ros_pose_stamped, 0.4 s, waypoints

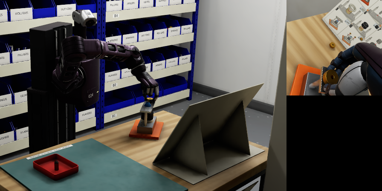R 461 -129 123, -1 0 -100, 99 -17 -1, 18, tips 10 23 104, 20 54 105, 5 54 105, -8 34 51, -17 33 46. Base. Camera 1176 -1876 759, -37 87 -31, 91 40 4
pose: {position: {x: 0.4613, y: -0.1293, z: 0.1234}, orientation: {x: -0.763, y: -0.646, z: 0.001, w: 0.004}}
gripper: {position: 0.0185}
thumb: {thumb_x: 0.0102, thumb_y: 0.0230, thumb_z: 0.1041}
index: {index_x: 0.0197, index_y: 0.0544, index_z: 0.1051}
middle: {middle_x: 0.0046, middle_y: 0.0536, middle_z: 0.1049}
ring: {ring_x: -0.0080, ring_y: 0.0341, ring_z: 0.0510}
little: {little_x: -0.0173, little_y: 0.0334, little_z: 0.0458}
base: {forward: 0.0000, left: 0.0000, turn_left: 0.000}

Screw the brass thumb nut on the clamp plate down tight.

pose: {position: {x: 0.4617, y: -0.1282, z: 0.1240}, orientation: {x: -0.970, y: -0.245, z: 0.001, w: -0.001}}
gripper: {position: 0.0038}
thumb: {thumb_x: 0.0149, thumb_y: 0.0392, thumb_z: 0.0994}
index: {index_x: 0.0182, index_y: 0.0467, index_z: 0.1022}
middle: {middle_x: 0.0046, middle_y: 0.0463, middle_z: 0.1020}
ring: {ring_x: -0.0080, ring_y: 0.0341, ring_z: 0.0490}
little: {little_x: -0.0173, little_y: 0.0334, little_z: 0.0438}
